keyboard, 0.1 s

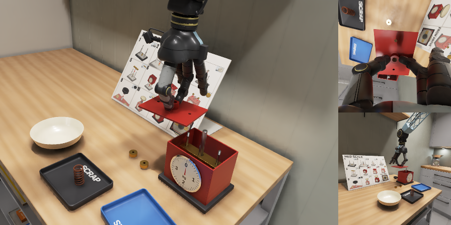R 42 303 615, -1 100 0, 55 1 83, 20, tips 0 -23 175, 30 103 173, 0 21 177, -30 105 172. Camera 514, 5 49 87, 100 -9 0

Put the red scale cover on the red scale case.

> d13 s12 e2 x15
